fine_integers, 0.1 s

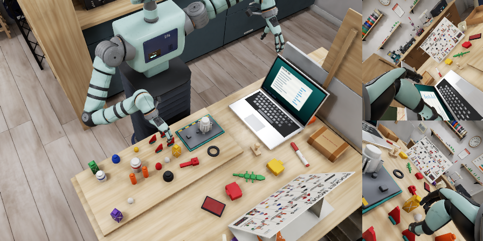R 408 -196 114, 13 3 -99, 98 12 13, 45, tips 13 10 105, 18 68 105, 3 68 105. L 437 339 405, 0 0 -100, -100 0 0, 81, tips 13 10 103, 18 -89 104, 3 -90 105. Base. Camera 1097 -550 1254, -51 32 -80, 56 83 -2
40793,-19631,11382,20237,22954,1567,4496,1289,1025,10454,1758,6768,10537,316,6794,10505,43706,33938,40490,22204,-22195,-29,8060,1271,1032,10331,1783,-8903,10426,343,-8952,10525,0,0,0

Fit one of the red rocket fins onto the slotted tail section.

40452,-23152,9754,21442,21528,1578,4476,1300,998,10454,1755,6763,10537,321,6735,10501,43705,33914,40497,22218,-22201,-57,8060,1270,1030,10332,1784,-8902,10426,343,-8952,10525,14,20,-2
